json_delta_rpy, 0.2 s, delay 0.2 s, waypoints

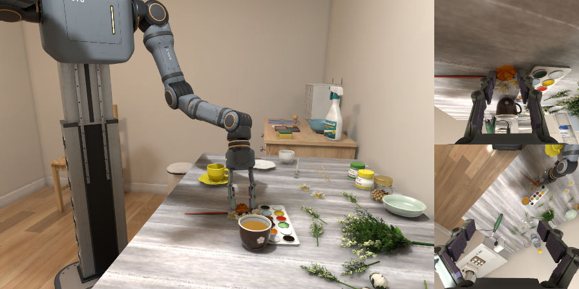R 607 5 1327, 0 0 -100, 0 100 0, 106. L 572 245 775, 37 -21 -90, 50 87 0, 40. Camera 1106 -220 1110, -79 56 -24, 58 82 0

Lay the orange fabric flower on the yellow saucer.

{"right": {"position": {"x": 0.2, "y": 0.2, "z": -0.2}, "rotation": {"roll": 0.1, "pitch": -0.1, "yaw": 0.0}}, "left": {"position": {"x": 0.3, "y": 0.0, "z": 0.6}, "rotation": {"roll": -0.1, "pitch": 0.0, "yaw": 0.3}, "grip": 0.12}}
